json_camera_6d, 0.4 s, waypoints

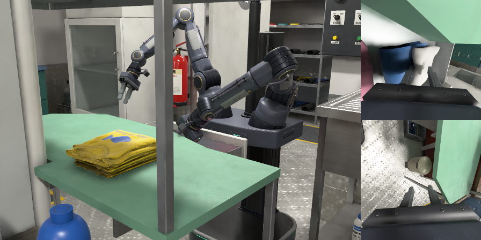R -276 -100 1779, -31 92 -26, -44 -38 -81, 37. L -10 93 1529, -49 61 63, -55 -77 32, 36. Base. Camera 1267, 0 -97 -26
{"right": {"position": [-0.276, -0.100, 1.779], "rotation": [0.841, 0.140, -0.523, -0.442, -0.378, -0.813], "gripper": 0.037}, "left": {"position": [-0.010, 0.093, 1.529], "rotation": [-0.678, 0.188, -0.711, -0.548, -0.774, 0.318], "gripper": 0.036}, "base": [0.000, 0.000, 0.000]}

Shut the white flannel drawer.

{"right": {"position": [-0.276, -0.100, 1.779], "rotation": [0.841, 0.140, -0.523, -0.442, -0.378, -0.813], "gripper": 0.037}, "left": {"position": [0.007, 0.083, 1.510], "rotation": [-0.671, 0.191, -0.717, -0.567, -0.756, 0.329], "gripper": 0.039}, "base": [0.000, 0.000, 0.000]}
